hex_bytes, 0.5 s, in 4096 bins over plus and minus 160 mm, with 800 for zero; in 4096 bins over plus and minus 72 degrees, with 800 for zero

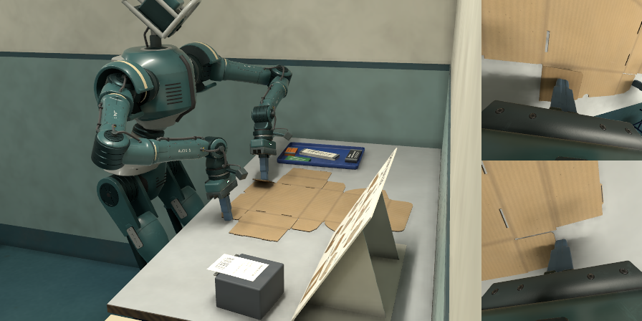R -56 686 1469, 16 98 -8, -40 -1 -92, 0. L 61 667 1734, 0 91 -41, -43 -36 -82, 0. Base. Camera 699, -1 33 94, 100 3 0

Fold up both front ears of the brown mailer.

800800800800800800FFF7E27FD8BB823804800FF3800800800
